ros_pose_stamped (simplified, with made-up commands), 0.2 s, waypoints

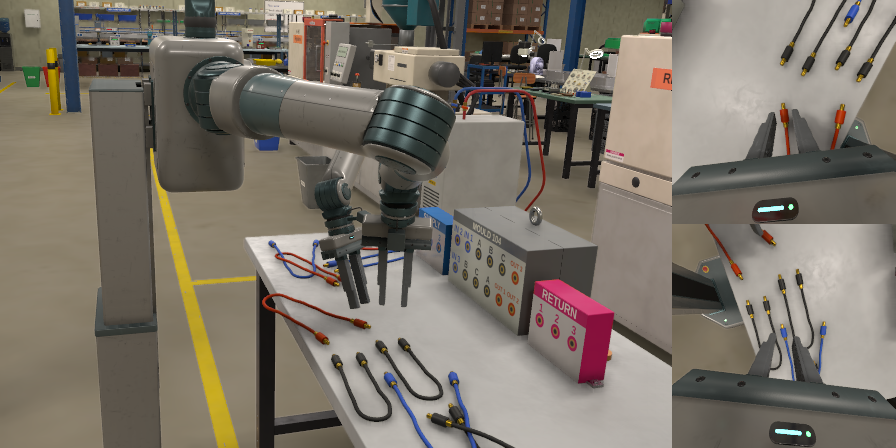R 384 -308 1032, 5 11 -99, 91 -40 0, 31. L 406 -49 917, 20 -28 -94, -81 -58 0, 30. Base. Camera -99 -1466 1544, 29 92 -28, 96 -29 3
right_pose: {position: {x: 0.3840, y: -0.3084, z: 1.0316}, orientation: {x: -0.836, y: -0.545, z: -0.049, w: 0.032}}
right_gripper: {position: 0.0310}
left_pose: {position: {x: 0.4059, y: -0.0493, z: 0.9168}, orientation: {x: 0.876, y: -0.449, z: 0.156, w: 0.080}}
left_gripper: {position: 0.0300}
base: {forward: 0.0000, left: 0.0000, turn_left: 0.000}

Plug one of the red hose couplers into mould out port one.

right_pose: {position: {x: 0.3840, y: -0.3085, z: 1.0316}, orientation: {x: -0.836, y: -0.546, z: -0.049, w: 0.032}}
left_pose: {position: {x: 0.4070, y: -0.0493, z: 0.9000}, orientation: {x: 0.874, y: -0.453, z: 0.155, w: 0.080}}
